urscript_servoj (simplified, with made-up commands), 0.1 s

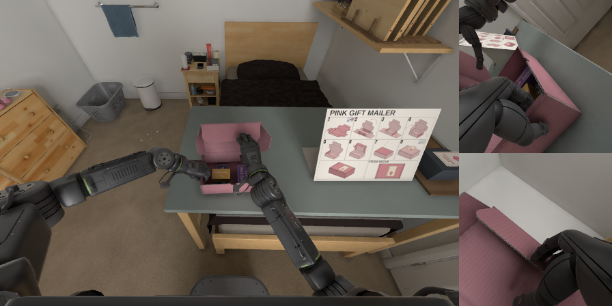R joints 3 10 -28 109 -42 -20 49, 549 -38 972, 81 22 -55, 53 15 84, 57, tips 13 4 105, 17 68 105, 4 79 106, -11 75 103, -23 74 92. L joints 54 46 -80 94 96 -39 -61, 488 107 851, 18 -10 -98, -2 99 -10, 4, tips 13 -29 104, 18 -45 105, 3 -46 106, -10 -47 102, -23 -47 92. Torso joints 775. Base. Head 0 50. Camera 129 1 1441, 64 0 -77, 0 -100 0
right: servoj([0.0479, 0.1717, -0.4942, 1.9078, -0.7284, -0.3540, 0.8588])
right: rq_move(75)
right: set_thumb([0.013, 0.004, 0.105])
right: set_index([0.017, 0.068, 0.105])
right: set_middle([0.004, 0.079, 0.106])
right: set_ring([-0.011, 0.075, 0.103])
right: set_little([-0.023, 0.074, 0.092])
left: servoj([0.9467, 0.8069, -1.4017, 1.6327, 1.6683, -0.6885, -1.0663])
left: rq_move(243)
left: set_thumb([0.013, -0.029, 0.104])
left: set_index([0.018, -0.045, 0.105])
left: set_middle([0.003, -0.046, 0.106])
left: set_ring([-0.010, -0.047, 0.102])
left: set_little([-0.023, -0.047, 0.092])
set_torso([0.775])
set_base([0.000, 0.000, 0.0000])
set_head([0.0012, 0.8712])

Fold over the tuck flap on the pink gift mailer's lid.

right: servoj([0.0696, 0.1918, -0.5141, 1.9004, -0.6924, -0.3905, 0.8512])
right: rq_move(87)
right: set_thumb([0.013, 0.004, 0.104])
right: set_index([0.018, 0.068, 0.105])
right: set_middle([0.004, 0.071, 0.106])
right: set_ring([-0.011, 0.075, 0.102])
right: set_little([-0.023, 0.076, 0.091])
left: servoj([0.9471, 0.8072, -1.4018, 1.6333, 1.6675, -0.6874, -1.0640])
left: rq_move(255)
left: set_thumb([0.018, -0.058, 0.090])
left: set_index([0.017, -0.028, 0.096])
left: set_middle([0.004, -0.037, 0.101])
left: set_ring([-0.010, -0.044, 0.101])
set_base([0.000, 0.000, -0.0001])
